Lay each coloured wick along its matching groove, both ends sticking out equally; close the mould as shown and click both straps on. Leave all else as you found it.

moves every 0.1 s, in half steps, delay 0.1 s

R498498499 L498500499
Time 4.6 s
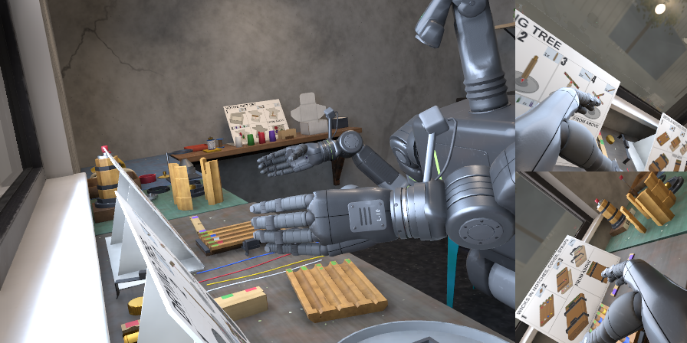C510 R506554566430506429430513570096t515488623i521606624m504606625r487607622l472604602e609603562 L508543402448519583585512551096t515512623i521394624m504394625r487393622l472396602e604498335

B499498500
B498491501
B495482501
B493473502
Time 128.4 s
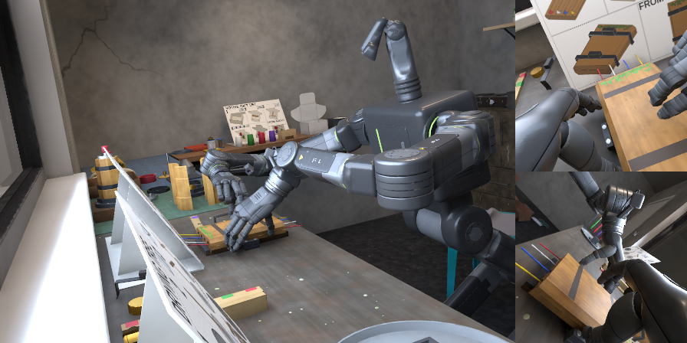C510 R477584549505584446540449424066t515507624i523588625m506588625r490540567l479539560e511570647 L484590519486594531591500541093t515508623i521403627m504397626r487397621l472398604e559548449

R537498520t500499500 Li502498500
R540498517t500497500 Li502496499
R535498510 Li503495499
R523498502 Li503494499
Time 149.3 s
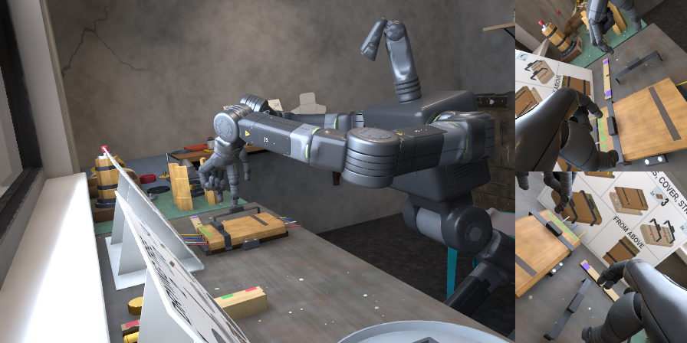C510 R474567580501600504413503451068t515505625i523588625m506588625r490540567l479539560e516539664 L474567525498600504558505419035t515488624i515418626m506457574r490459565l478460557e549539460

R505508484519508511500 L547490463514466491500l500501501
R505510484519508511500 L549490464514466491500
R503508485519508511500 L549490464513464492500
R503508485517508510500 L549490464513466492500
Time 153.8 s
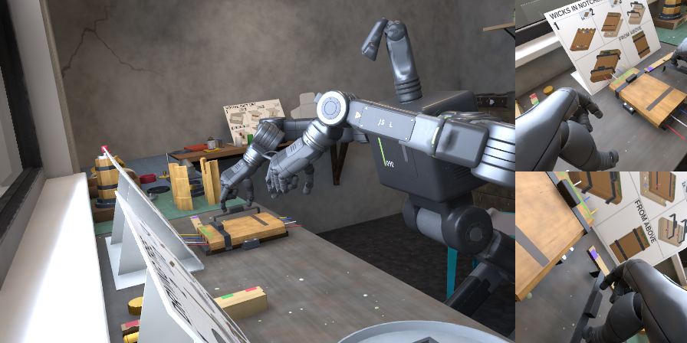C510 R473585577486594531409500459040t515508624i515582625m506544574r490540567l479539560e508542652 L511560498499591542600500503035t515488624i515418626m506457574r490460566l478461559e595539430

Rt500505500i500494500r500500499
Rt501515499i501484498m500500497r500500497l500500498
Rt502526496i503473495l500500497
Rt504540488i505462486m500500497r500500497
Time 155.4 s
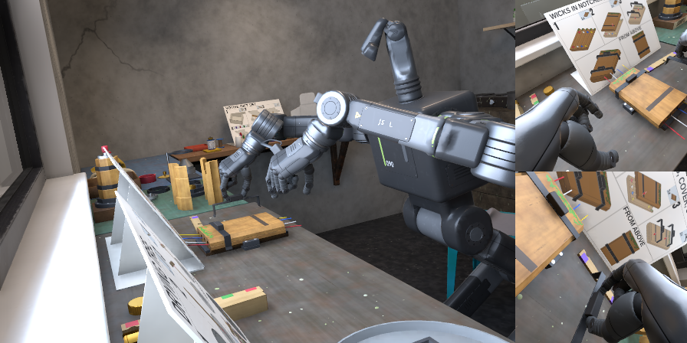C510 R473575577486594531409500458022t515520624i515569625m506545562r490541557l478541551e508538651 L511560498499591542600500503035t515488624i515418626m506457574r490460566l478461559e595539430

R516470475500466500500
R517488473500462500500e504494508
R517498473500462500500
R517498473500462500500t501523495i504479494
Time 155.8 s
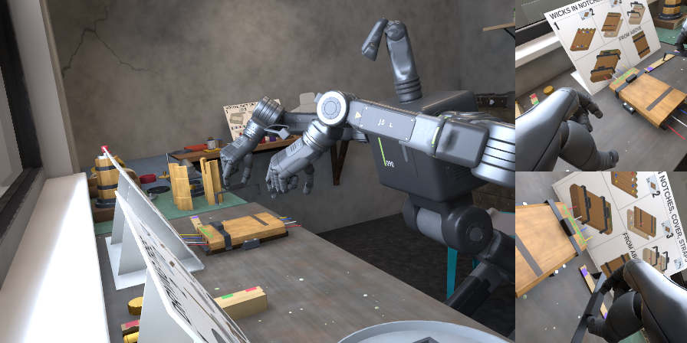C510 R476567571479594527421500438022t515520624i515569625m506545562r490543556l478542550e509535652 L511560498499591542600500503035t515488624i515418626m506457574r490460566l478461559e595539430

R519498474500462500500t501522495i504480494
R519498474498462499500t501520495i503481494
R517498473498462499500
R517498473500462500500
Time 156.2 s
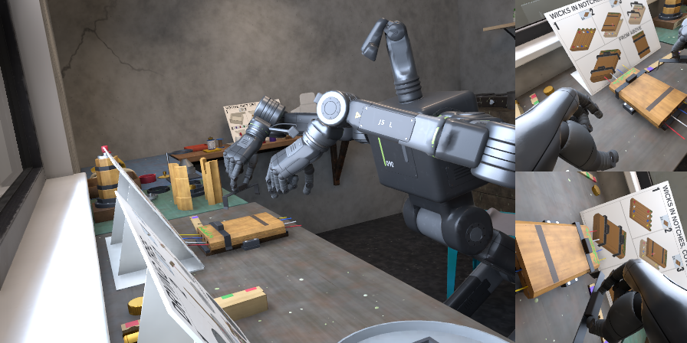C510 R479567565472594520442500419022t514520624i516569625m506545562r490543556l478542550e509536653 L511560498499591542600500503035t515488624i515418626m506457574r490460566l478461559e595539430

R517498473500460500500
R517498473498460499500
R517498473498462499500t502523495i503479494
R517498473500462500500t503528492i504475491e498500496
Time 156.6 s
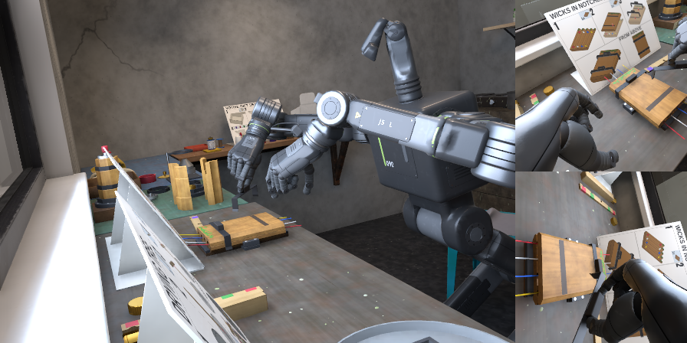C510 R482567559468594511468500405022t514520624i515569625m506545562r490543556l478542550e509538653 L511560498499591542600500503035t515488624i515418626m506457574r490460566l478461559e595539430

R517498473500462500500t502520495i503481494
R516498475497462500500t502523494i503479493
R516500475498462499500t503527493i504475491
R516498475500462500500t502522495i503479494
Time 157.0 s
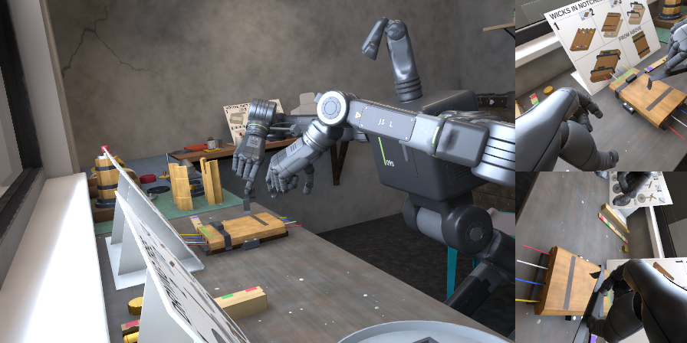C510 R486568552466594502496500400022t514520624i516569625m506545562r490543556l478542550e508539651 L511560498499591542600500503035t515488624i515418626m506457574r490460566l478461559e595539430

R517498473500462500500t502521495i502480494 L502498501
R516498475500462500500t503525494i502477492
R515502476500464500500t502520495i501481494
R513510479498470499500t503522495i502479493
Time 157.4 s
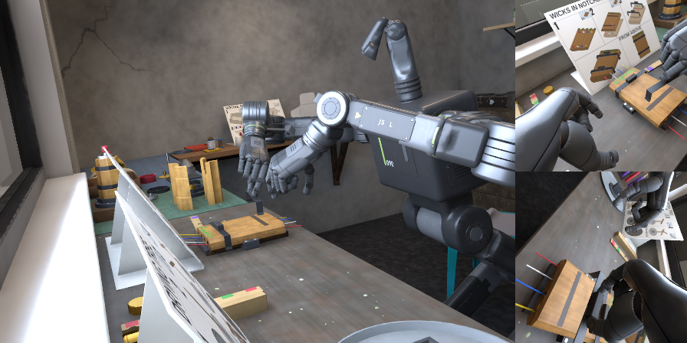C510 R489568546467594492524500403022t514520624i516569625m506545562r490543556l478542550e506541647 L511560498499591542600500503035t515488624i515418626m506457574r490460566l478461559e595539430

R508520489498482499500t503521495i502480494
R504524498t502520495i502481494
R502516501i502481494
R502504501
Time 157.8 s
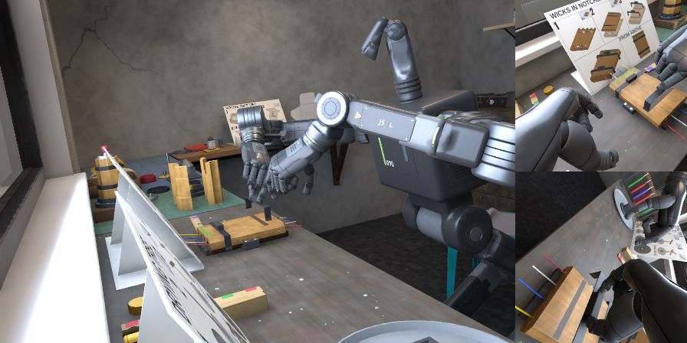C510 R490572542469594487538500408022t515520624i515569625m506545562r490543556l478542550e505544644 L511560498499591542600500503035t515488624i515418626m506457574r490460566l478461559e595539430

hold
hold
R500514500496496502500
R500530500495494504500
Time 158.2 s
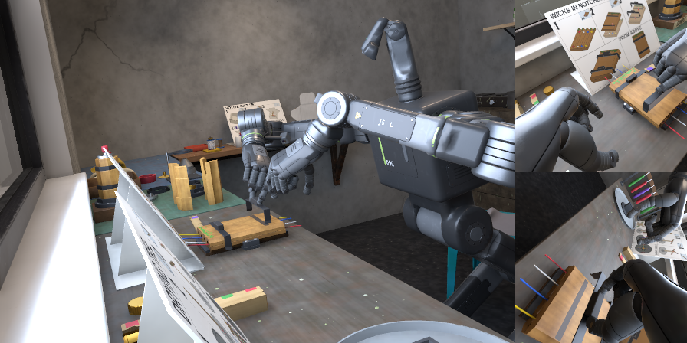C510 R490573542469594486538499408022t515520624i515569625m506545562r490543556l478542550e505545644 L511560498499591542600500503035t515488624i515418626m506457574r490460566l478461559e595539430

R500538500496494502500
R500532500e502514507
R502528501499500502500
R503522502499500502500
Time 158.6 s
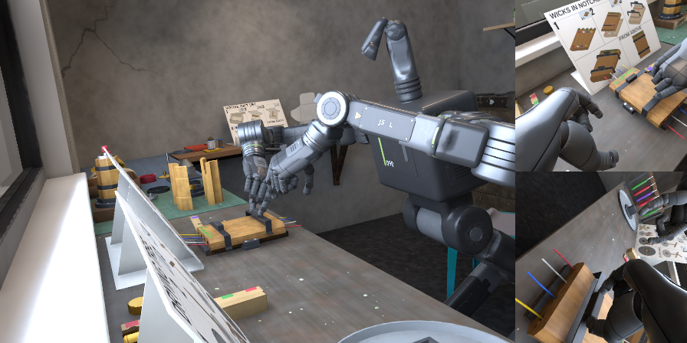C510 R490581542468593483541498409022t515520624i515569625m506545562r490543556l478542550e506549645 L511560498499591542600500503035t515488624i515418626m506457574r490460566l478461559e595539430

R503512502
hold
Rt502524494i504476492
Rt503529492i505472490
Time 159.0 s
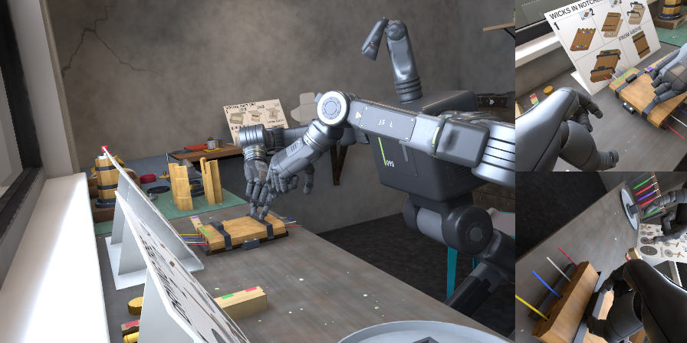C510 R490583542467593483541498409022t514520624i515569625m506545562r490543556l478542550e506550646 L511560498499591542600500503035t515488624i515418626m506457574r490460566l478461559e595539430

Rt504535488i506466485
R499510502t504539485i505463482
R499518502t504543483i505459479
R497524500
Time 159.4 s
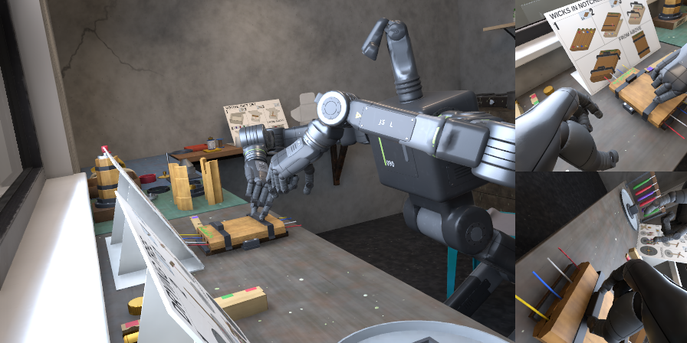C510 R490583542467593483541498409021t514521624i515569625m506545562r490543556l478542550e506550646 L511560498499591542600500503035t515488624i515418626m506457574r490460566l478461559e595539430

R497530500t506542483
R497534500i507460480
R496536499
hold
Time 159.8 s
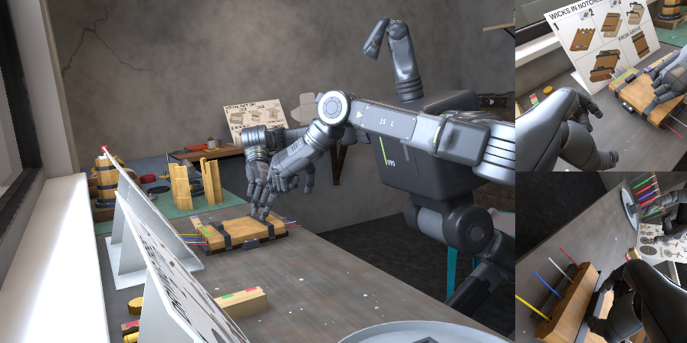C510 R491583542466592482541498409021t513521623i515569625m506545562r490543556l478542550e506551646 L511560498498591542600500503035t515488624i515418626m506457574r490460566l478461559e594539430

R494534501
R494524501
R494516501
R496506499
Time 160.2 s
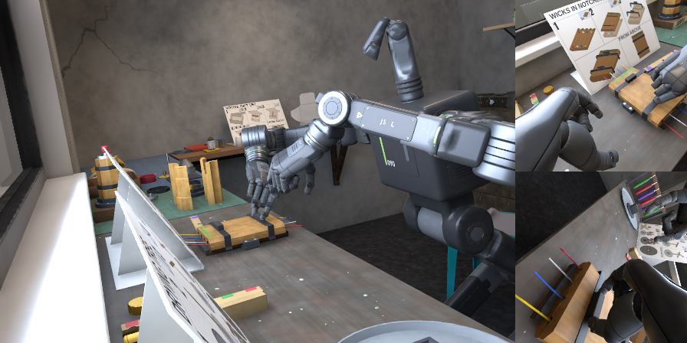C510 R491583542466593483541498409021t513521623i515569625m506545562r490543556l478542550e506551646 L511560498499591542600500503035t515488624i515418626m506457574r490460566l478461559e594539430

R496500499
R496496499
R497494500
hold
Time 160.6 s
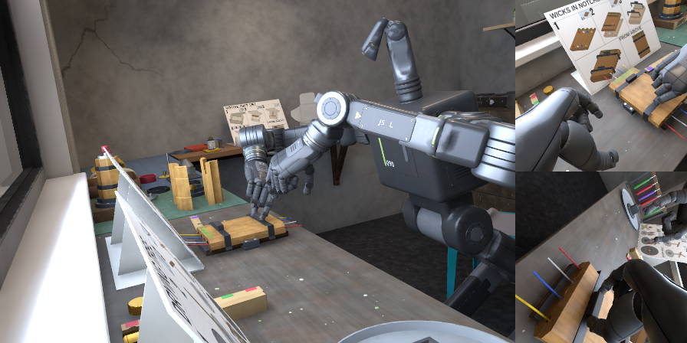C510 R490583542468593483541498409021t514521624i515569625m506545562r490543556l478542550e506551646 L511560498499591542600500503035t515488624i515418626m506457574r490460566l478461559e594539430

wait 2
R497494500
R497492500
hold
R497490500
hold
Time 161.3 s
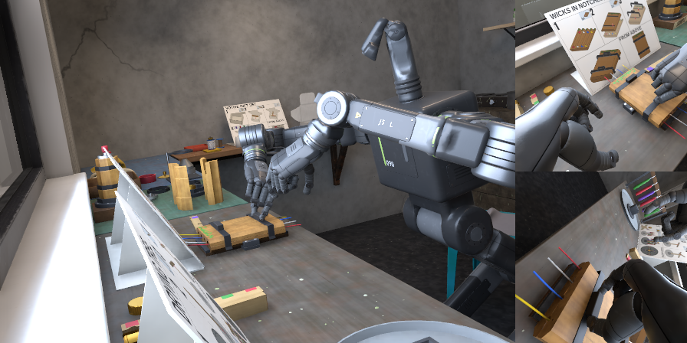C510 R490583542468593483541498409021t515521624i516569625m506545562r490543556l478542550e506551646 L511560498499591542600500503035t515488624i515418626m506457574r490460566l478461559e595539430

hold
hold
R499498502
R499502502
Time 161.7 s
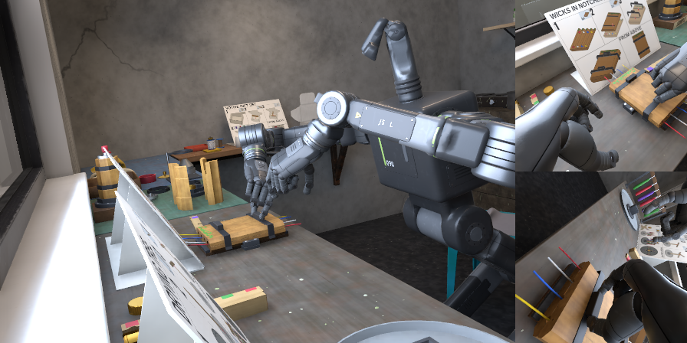C510 R490583542468593483541498409021t515521624i516569625m506545562r490543556l478542550e506551646 L511560498499591542600500503035t515488624i515418626m506457574r490460566l478461559e595539430

R499502502
hold
R497500500
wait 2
Rt501523494i503478493
Rt500499500i500499500
Ri500501500
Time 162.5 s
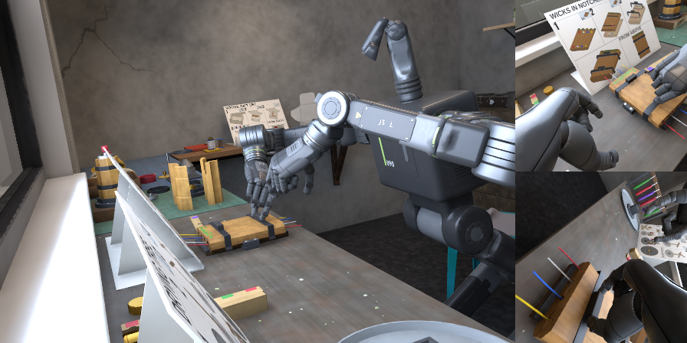C510 R490583542468593483541498409021t514520624i516569625m506545562r490543556l478542550e506551646 L511560498499591542600500503035t515488624i515418626m506457574r490460566l478461559e595539430

Rt500499500i500501500
Rt500498500i500501500
Rt500497500i500502500
Rt500491500i500509500m500499504r500498504l500498503
Rt500490501i500510500m500498507r500499504l500499503
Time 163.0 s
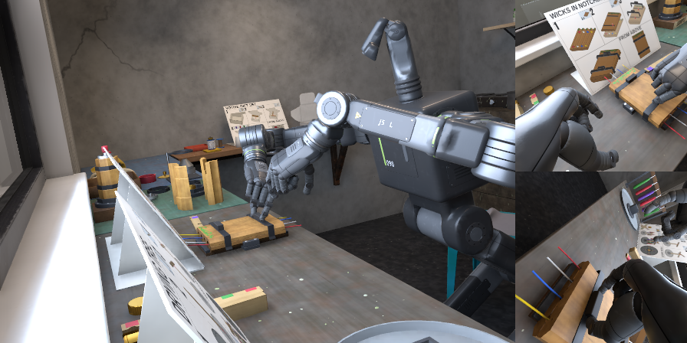C510 R490583542468593483541498409025t515518623i515572625m506545562r490543556l478542550e506551646 L511560498499591542600500503035t515488624i515418626m506457574r490460566l478461559e595539430

Rt500491501i500506500m500499508r500498507l501498505
Rt501493501m500500506l501499503
Rm500500505r500499505
Rm500500503r500500502l500500502
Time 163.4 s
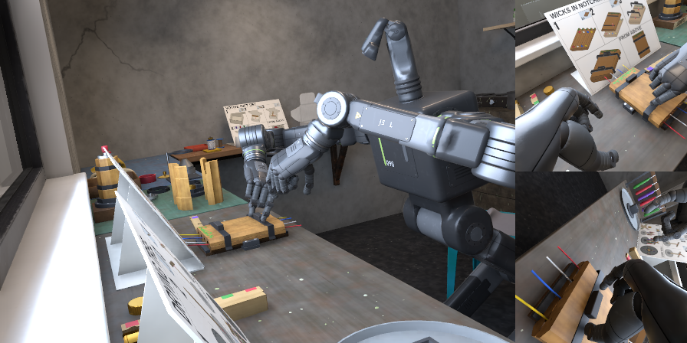C510 R490583542467593483541498409036t514511624i515581625m506543571r490540563l479540556e506551646 L511560498499591542600500503035t515488624i515418626m506457574r490460566l478461559e595539430

Rt502498500r500500502
Rl500500502
Rt503499500l500500502
hold
R502492501t503500500
R503480502
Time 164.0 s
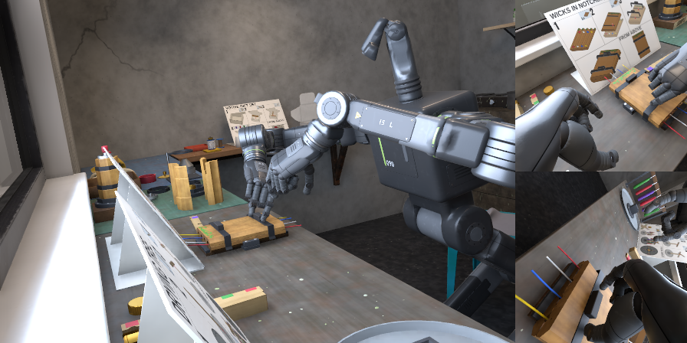C510 R490583542467593483541498409037t514510624i515581625m506543574r490540566l478540559e506551646 L511560498499591542600500503035t515488624i515418626m506457574r490460566l478461559e595539430

R502462501t501501500
R502446501t499502500e497470498
R499440512499504494500
R494444528501512486500
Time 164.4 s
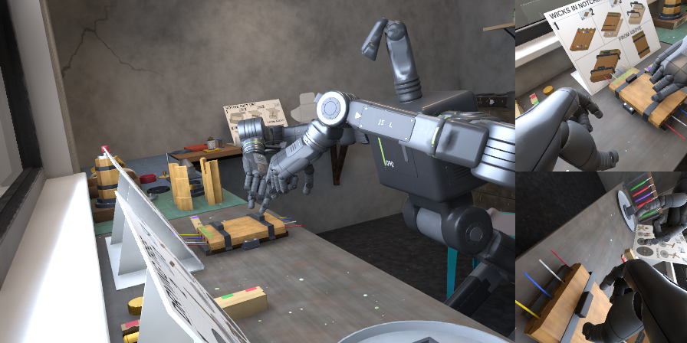C510 R490576542468593483541497409036t516511624i515581625m506543574r490540566l478540559e506547645 L511560498499591542600500503035t515488624i515418626m506457574r490460566l478461559e595539430

R487456542501520478500
R485472548502524474500
R484482550503524472500
R484486550503524472500
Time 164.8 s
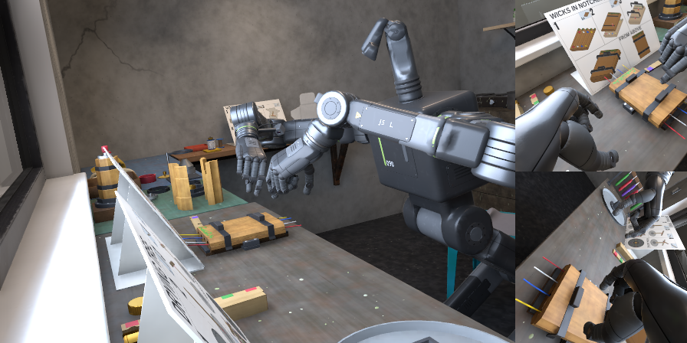C510 R488567550479597487529493404035t515512624i515581625m506543574r490540566l478540559e507544650 L511560498499591542600500503035t515488624i515418626m506457574r490460566l478461559e595539430

R485488551503524472500
R485488551502524474500
R484488550502524474500e516492529
R482488551503524472500
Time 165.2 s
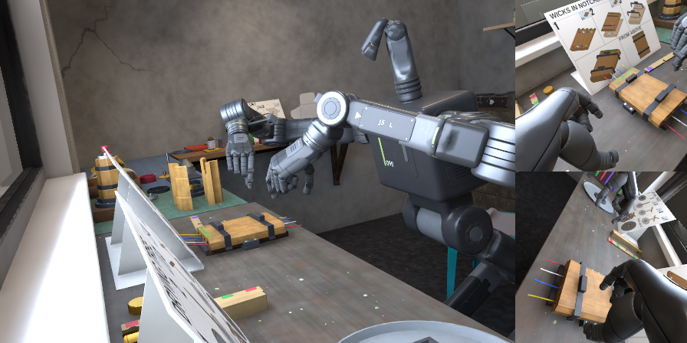C510 R485565560497599490509490401035t515512624i515581625m506543574r490540566l478540559e510544656 L511560498499591542600500503035t515488624i515418626m506457574r490460566l478461559e595539430

R485488551504524474500
R485490551504524474500
R484488550502524474500
R485488551502524474500
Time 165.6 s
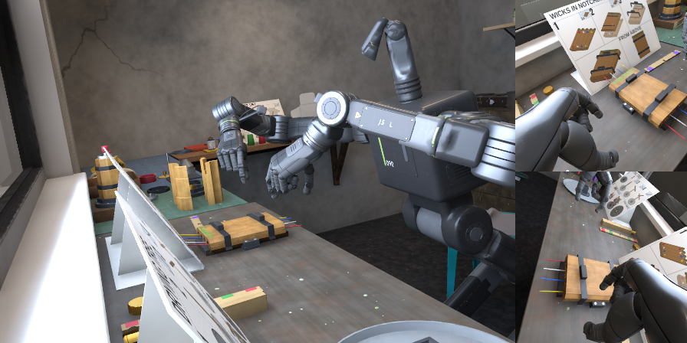C510 R482563571516598491489492401035t515512624i515581625m506543574r490540566l478540559e514542662 L511560498499591542600500503035t515488624i515418626m506457574r490460566l478461559e595539430

R486490549502524474500
R487490545502522477500
R489492536501516481500
R492494524502512487500
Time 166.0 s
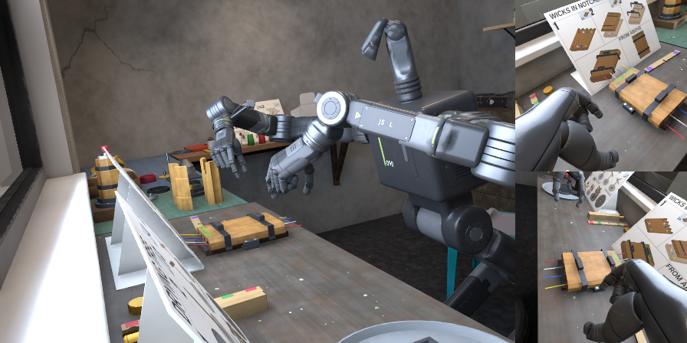C510 R479561582532594487471497404035t515512624i515581625m506543574r490540566l478540559e517542666 L511560498499591542600500503035t515488624i515418626m506457574r490460566l478461559e595539430

R498496513
R501496506501502498500
hold
hold
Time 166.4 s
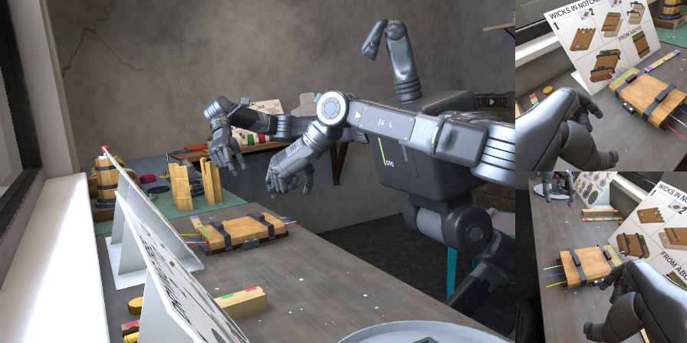C510 R478560585537592486466499406035t515512624i515581625m506543574r490540566l478540559e518542667 L511560498499591542600500503035t515488624i515418626m506457574r490460566l478461559e595539430

hold
hold
hold
hold
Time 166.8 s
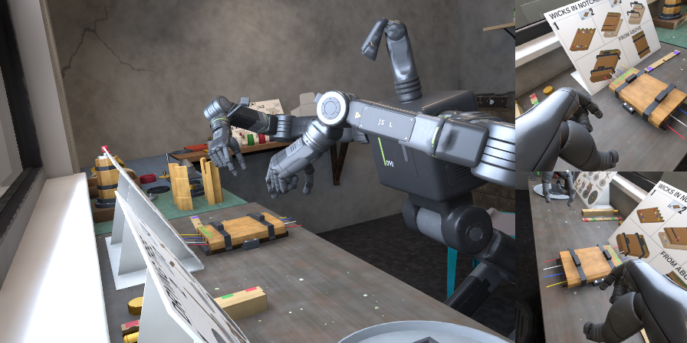C510 R478560585537592486465500406035t515512624i515581625m506543574r490540566l478540559e518542667 L511560498499591542600500503035t515488624i515418626m506457574r490460566l478461559e595539430

hold
hold
hold
hold
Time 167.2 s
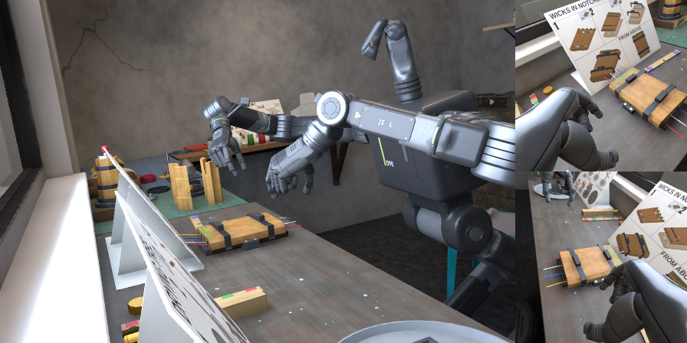C510 R478560585537592486465500406035t515512624i515581625m506543574r490540566l478540559e518542667 L511560498499591542600500503035t515488624i515418626m506457574r490460566l478461559e595539430

done
